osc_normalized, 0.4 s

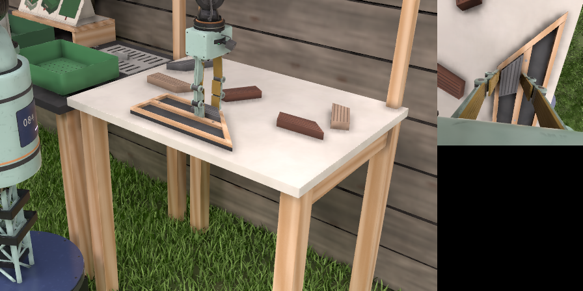R 669 97 49, 0 0 -100, -52 -85 0, 66. Base. Camera 899 -1517 726, -11 89 -45, 99 13 2

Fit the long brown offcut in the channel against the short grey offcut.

[0.004, 0.013, 0.111, 0.000, 0.001, 0.028, 0.25, 0.000, 0.000, 0.000]
